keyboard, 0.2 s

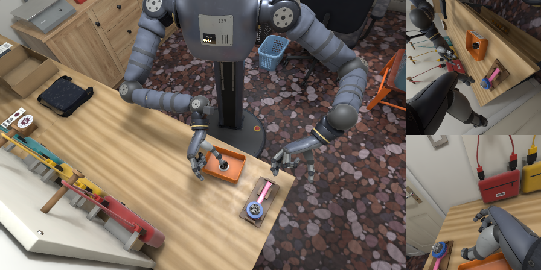R -59 731 319, 52 58 -63, -77 0 -63, 49, tips 15 3 124, 15 90 125, 6 43 74, -10 40 66, -21 39 60. L 201 718 282, -16 64 -75, 92 -17 -34, 88, tips 15 5 124, 24 -98 125, 6 -99 125, -10 -40 66, -21 -39 60. Base. Camera 871, -10 84 53, 99 12 0

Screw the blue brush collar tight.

esc
